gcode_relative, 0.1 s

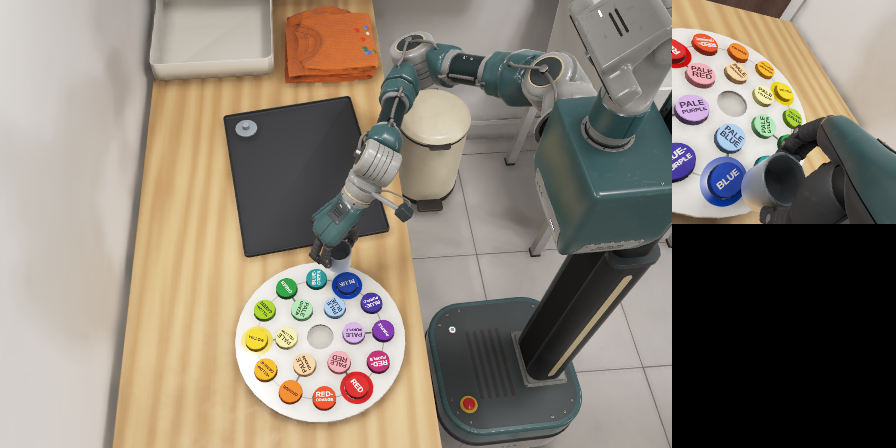R 467 -50 105, 0 -1 -100, 85 53 0, 45, tips 15 16 124, 24 77 125, 7 75 125, -9 41 58, -21 40 52. Base. Camera 532 599 1232, -5 -54 -84, -99 11 -1

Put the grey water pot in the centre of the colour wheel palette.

G91 G1 X7.2 Y19.9 Z-0.1 A0.0 B0.0 C0.0 S30.3
M100 (ring) -0.9 1.6 -1.4
